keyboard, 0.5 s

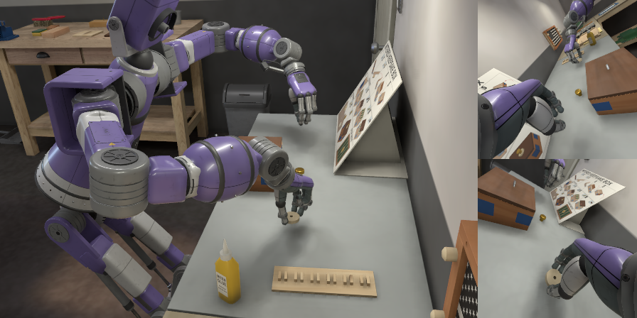R 86 604 876, 0 100 1, 67 -1 74, 32, tips 15 21 125, 24 68 125, 6 68 125, -10 41 61. L 156 534 1266, 5 99 -16, -30 17 94, 14, tips 15 -32 125, 24 -61 125, 7 -61 125, -10 -40 66. Base. Camera 1507, -3 46 89, 100 6 0

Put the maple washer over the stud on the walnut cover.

R> a14 r69 w54 q4 x15
